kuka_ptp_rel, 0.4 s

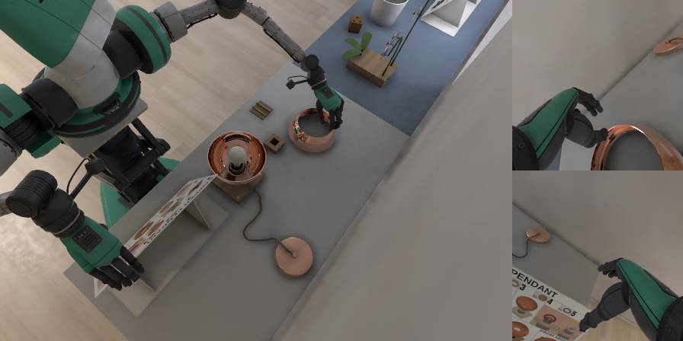R joints 118 66 -77 109 -97 89 -138, 500 -263 375, 1 0 -100, 100 0 1, 96, tips 15 -12 123, 21 106 124, 4 106 125, -13 107 122, -28 104 102. L joints -49 109 30 74 -9 22 108, 606 503 128, 34 -9 -93, -90 24 -36, 32, tips 15 -23 125, 23 -70 126, 6 -71 125, -10 -40 66, -21 -39 60. Torso joints 241. Base. Camera 791 -235 1100, -24 39 -89, 78 63 6

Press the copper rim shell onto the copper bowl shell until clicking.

R: PTP_REL {A1 0.00, A2 0.05, A3 0.01, A4 0.04, A5 0.01, A6 0.00, A7 0.00}
L: PTP_REL {A1 -3.54, A2 0.05, A3 2.48, A4 -0.95, A5 2.34, A6 -0.16, A7 -2.79}
L: GRIP(32.3)
